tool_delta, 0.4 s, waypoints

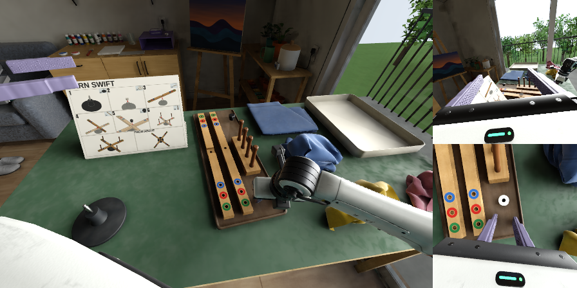R 162 513 274, 2 95 32, 100 0 -7, 44. L -337 150 395, 84 7 54, 54 0 -84, 128. Base. Head 22 44. Camera 539, 0 69 72, 100 0 0

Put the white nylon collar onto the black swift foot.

R505500492 B500500500
